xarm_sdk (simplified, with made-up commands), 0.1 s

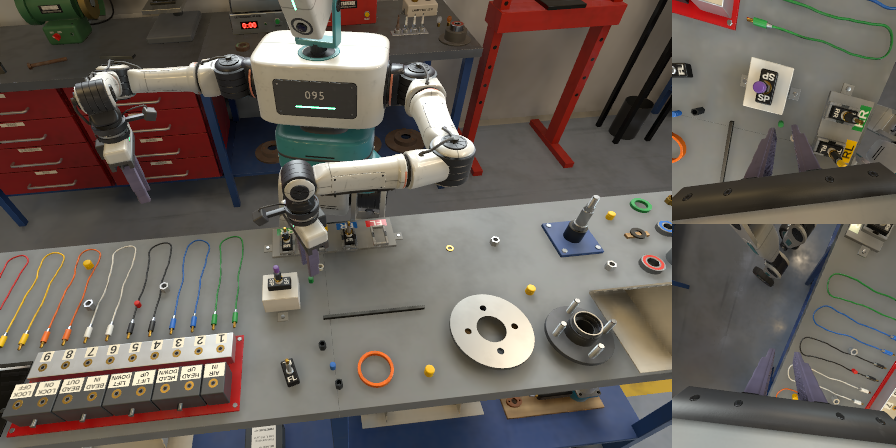R 359 -403 142, 0 0 -100, 88 48 0, 34. L 461 34 57, -1 1 -100, -79 -61 1, 28. Base. Camera 1007 204 797, -67 -13 -73, -16 99 -3
right.set_servo_cartesian([358.6, -403.2, 141.7, 179.9, 0.2, 118.5])
right.set_gripper_position(225)
left.set_servo_cartesian([460.6, 33.6, 57.3, 179.6, 0.7, -52.3])
left.set_gripper_position(189)
base.move(0.0, 0.0, 0.0)

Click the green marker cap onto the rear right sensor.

right.set_servo_cartesian([358.5, -403.1, 141.7, 179.9, 0.1, 118.5])
left.set_servo_cartesian([467.5, 34.0, 42.3, 180.0, 0.2, -52.3])
base.move(-0.1, 0.0, 0.0)
